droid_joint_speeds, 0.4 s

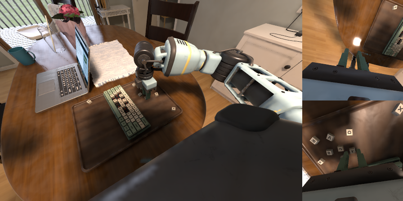R joints 111 39 -77 103 -99 97 -28, 519 -178 41, 0 0 -100, -100 -2 0, 25. L joints 153 57 -88 118 -62 106 -108, 405 263 259, -1 0 -100, 12 -99 0, 25. Torso joints 301. Base. Camera 211 -36 429, 53 -29 -79, -48 -88 0

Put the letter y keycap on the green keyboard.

[-0.05, 0.00, -0.03, -0.01, -0.05, -0.05, -0.01, 0.77, 0.00, 0.00, 0.00, 0.00, 0.00, 0.00, 0.00, 0.77, 0.000, 0.000, 0.000, 0.000]
